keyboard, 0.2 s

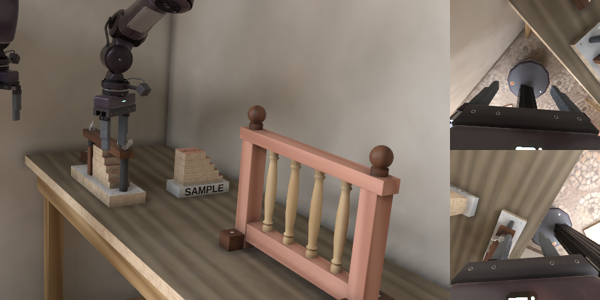R -247 372 1492, 0 100 1, -44 1 -90, 56. L -601 361 1687, 0 100 0, 95 0 -32, 110. Base. Camera 540, 2 24 97, 100 -7 0

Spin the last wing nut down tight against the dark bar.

R> a7 w10 q5 x1
